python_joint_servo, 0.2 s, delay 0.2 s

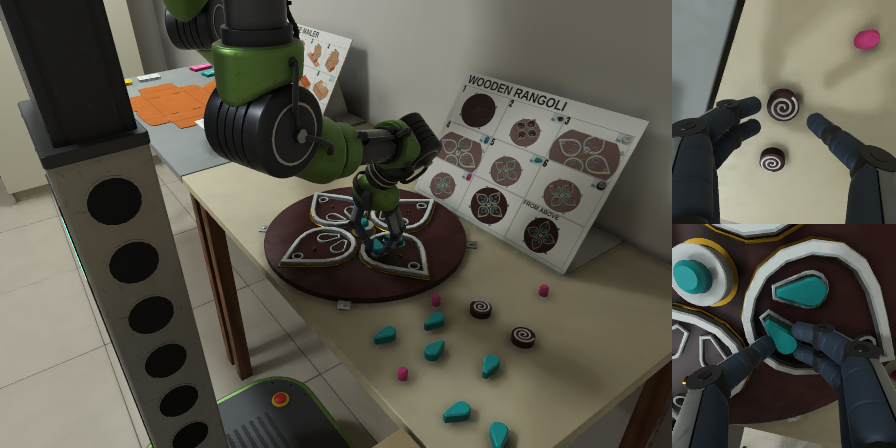R joints -17 -12 85 38 -84 70, 316 -82 37, 2 -1 -100, 49 -87 2, 15, tips 0 -17 145, 12 16 147, -12 16 147. L joints 44 14 57 36 -90 61, 422 464 46, 0 0 -100, 36 -93 0, 42, tips 0 30 145, 12 -29 147, -12 -29 147. Torso joints 808. Base. Camera -180 -726 598, 45 72 -53, 83 -56 -5
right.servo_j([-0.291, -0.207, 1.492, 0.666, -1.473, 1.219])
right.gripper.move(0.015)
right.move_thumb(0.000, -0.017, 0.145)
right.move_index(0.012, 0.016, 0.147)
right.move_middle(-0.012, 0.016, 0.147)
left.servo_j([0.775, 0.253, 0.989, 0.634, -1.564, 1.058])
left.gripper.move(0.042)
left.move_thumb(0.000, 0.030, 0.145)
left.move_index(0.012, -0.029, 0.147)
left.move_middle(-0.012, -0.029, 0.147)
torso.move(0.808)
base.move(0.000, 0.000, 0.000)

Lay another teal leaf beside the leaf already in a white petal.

right.servo_j([-0.291, -0.206, 1.484, 0.667, -1.469, 1.215])
right.gripper.move(0.013)
left.servo_j([0.774, 0.253, 0.989, 0.634, -1.564, 1.059])
